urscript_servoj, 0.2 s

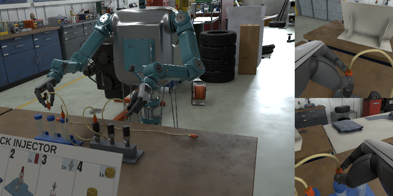R joints 48 18 -32 71 17 -49 80, 700 -165 195, 43 58 -69, 81 -59 1, 2, tips 15 34 125, 16 58 126, 7 45 62. L joints 42 25 -30 81 14 -54 88, 675 224 193, 49 -52 -70, -73 -69 0, 3, tips 15 -34 124, 16 -57 125, 7 -45 62. Torso joints 392. Base. Camera 1588 763 630, -84 -42 -34, -43 90 -5
servoj([0.8344, 0.3081, -0.5562, 1.2433, 0.3020, -0.8499, 1.3951]) # right
rq_move(250) # right
set_thumb([0.015, 0.034, 0.125]) # right
set_index([0.016, 0.058, 0.126]) # right
set_middle([0.007, 0.045, 0.062]) # right
servoj([0.7356, 0.4282, -0.5165, 1.4220, 0.2384, -0.9478, 1.5295]) # left
rq_move(248) # left
set_thumb([0.015, -0.034, 0.124]) # left
set_index([0.016, -0.057, 0.125]) # left
set_middle([0.007, -0.045, 0.062]) # left
set_torso([0.392])
set_base([0.000, 0.000, 0.0000])

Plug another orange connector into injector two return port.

servoj([0.8278, 0.2802, -0.5637, 1.1887, 0.2647, -0.7971, 1.4001]) # right
rq_move(255) # right
set_thumb([0.016, 0.051, 0.120]) # right
set_index([0.018, 0.042, 0.120]) # right
set_middle([0.007, 0.045, 0.063]) # right
servoj([0.7303, 0.4011, -0.5224, 1.3670, 0.2106, -0.8994, 1.5336]) # left
rq_move(255) # left
set_thumb([0.018, -0.048, 0.120]) # left
set_index([0.018, -0.044, 0.120]) # left
set_base([0.000, 0.000, -0.0001])
